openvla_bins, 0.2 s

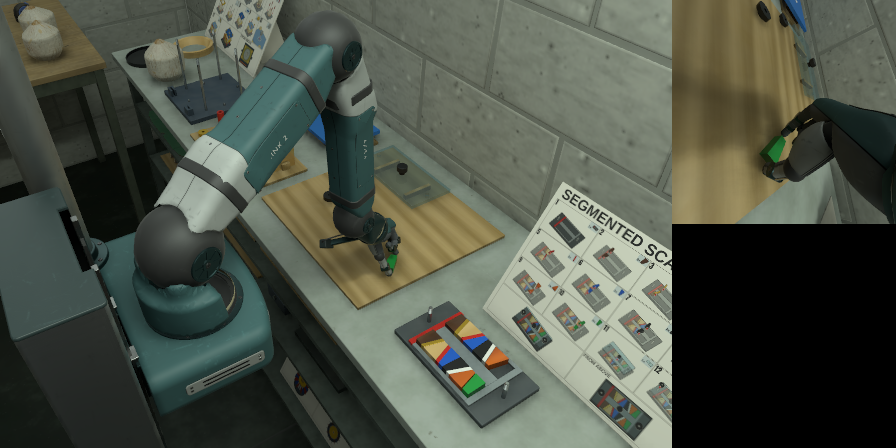R 121 78 1305, 34 77 54, 28 -63 73, 33, tips 15 14 124, 15 80 126, 6 43 74. Base. Camera 939, -2 -76 -65

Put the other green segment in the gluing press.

128 128 128 128 128 128 68 128 133 128 128 123 127 128 128 128 128 128 128
